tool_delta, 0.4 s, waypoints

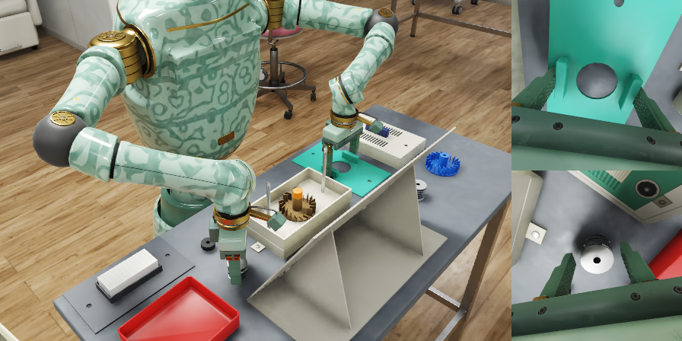R -58 707 669, 1 100 1, -1 1 -100, 62. L 203 718 1035, 1 100 0, -71 0 -71, 99. Base. Camera 1536, -2 58 81, 100 3 0

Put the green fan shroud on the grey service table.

R500500500500500500500 L500500501500500501511 B500500500
